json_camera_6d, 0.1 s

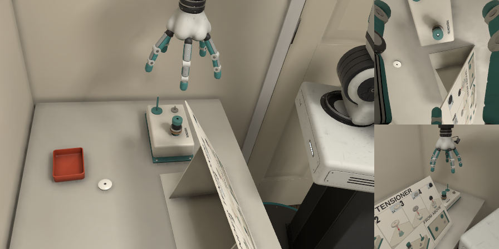R -9 -152 898, -12 74 66, 59 59 -55, 158, tips 0 -90 147, 86 -28 147, 53 73 147, -53 73 147, -86 -28 147. Base. Camera 1550, 12 -74 -66
{"arm": {"position": [-0.009, -0.152, 0.898], "rotation": [0.795, -0.321, 0.515, 0.593, 0.586, -0.552], "gripper": 0.158, "thumb": [0.000, -0.090, 0.147], "index": [0.086, -0.028, 0.147], "middle": [0.053, 0.073, 0.147], "ring": [-0.053, 0.073, 0.147], "little": [-0.086, -0.028, 0.147]}, "base": [0.000, 0.000, 0.000]}

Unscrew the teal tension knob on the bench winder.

{"arm": {"position": [-0.009, -0.152, 0.898], "rotation": [0.801, -0.316, 0.509, 0.586, 0.589, -0.556], "gripper": 0.158, "thumb": [0.000, -0.089, 0.147], "index": [0.085, -0.028, 0.147], "middle": [0.052, 0.072, 0.147], "ring": [-0.052, 0.072, 0.147], "little": [-0.085, -0.028, 0.147]}, "base": [0.000, 0.000, 0.000]}
